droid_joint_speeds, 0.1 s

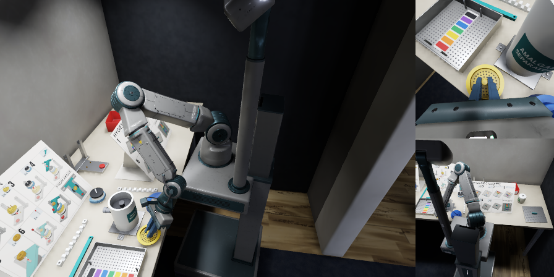R joints -27 58 54 141 -129 62 -47, 218 391 27, 37 40 -83, 74 -67 1, 13. Torso joints 591. Base. Camera -132 837 879, 21 -77 -61, -96 -28 1

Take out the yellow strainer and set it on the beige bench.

[-0.02, 0.04, -0.03, -0.01, -0.04, 0.02, 0.02, 0.71, 0.000, 0.000, 0.000, 0.00]
